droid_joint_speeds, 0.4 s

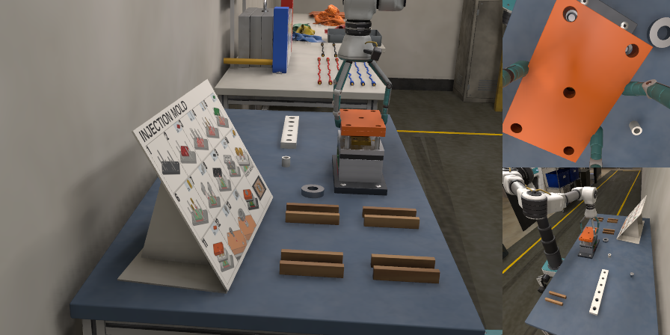R joints 81 44 -97 122 77 -83 84, 484 -128 146, 0 0 -100, 100 -10 0, 95, tips 0 -74 199, 32 31 200, -29 32 199. Torso joints 473. Base. Camera 702 1343 532, 1 -94 -33, -100 -2 1

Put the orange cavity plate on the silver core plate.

[-0.04, -0.01, -0.02, -0.01, -0.06, 0.03, 0.01, 0.54, 0.000, 0.000, 0.000, 0.000, 0.000, 0.000, 0.000, 0.000, 0.000, 0.000, 0.000, 0.000, 0.000]
